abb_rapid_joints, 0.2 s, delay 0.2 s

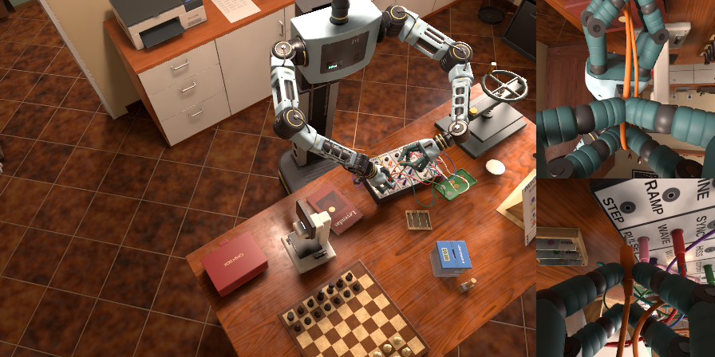R joints 79 23 -114 77 109 -22 -122, 542 22 890, 22 62 -76, -94 34 0, 4, tips 19 -8 130, 19 12 130, -19 5 132, -19 -5 131. L joints 74 39 -91 71 -35 58 1, 540 56 1017, -7 -87 -50, 100 -8 0, 0, tips 19 5 109, 19 -6 108, -19 -7 129, -19 6 129. Torso joints 784. Base. Camera 1140 -649 2265, -51 14 -85, 37 93 -6
T_ROB_R: MoveAbsJ [78.9,23.4,-113.8,77.3,108.8,-21.8,-121.9], vmax, fine, tool0;
T_ROB_R: g_MoveTo 4.0;
T_ROB_R: Set_thumb [18.5,-8.2,129.8];
T_ROB_R: Set_index [18.6,12.0,130.3];
T_ROB_R: Set_middle [-18.6,5.4,132.1];
T_ROB_R: Set_ring [-18.6,-4.6,131.2];
T_ROB_L: MoveAbsJ [74.0,38.5,-90.9,70.9,-34.9,58.2,1.0], vmax, fine, tool0;
T_ROB_L: g_MoveTo 0.0;
T_ROB_L: Set_thumb [18.6,4.9,108.6];
T_ROB_L: Set_index [18.6,-5.8,107.9];
T_ROB_L: Set_middle [-18.6,-6.8,129.2];
T_ROB_L: Set_ring [-18.6,6.3,129.3];
Set_torso [783.7];
Set_base [0.0,0.0,0.0];

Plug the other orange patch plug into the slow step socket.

T_ROB_R: MoveAbsJ [75.9,22.6,-113.3,74.8,109.0,-20.9,-124.2], vmax, fine, tool0;
T_ROB_R: g_MoveTo 0.0;
T_ROB_R: Set_thumb [18.5,-2.2,127.8];
T_ROB_R: Set_index [18.6,2.1,126.3];
T_ROB_R: Set_middle [-18.6,-8.6,125.1];
T_ROB_R: Set_ring [-18.6,7.4,125.2];
T_ROB_L: MoveAbsJ [72.4,37.4,-91.1,69.0,-34.9,57.7,-0.7], vmax, fine, tool0;
T_ROB_L: Set_thumb [18.6,-7.8,97.5];
T_ROB_L: Set_index [18.6,12.5,88.8];
T_ROB_L: Set_middle [-18.6,-3.2,127.7];
T_ROB_L: Set_ring [-18.6,2.9,128.0];
Set_torso [781.5];
Set_base [0.0,0.2,0.0];
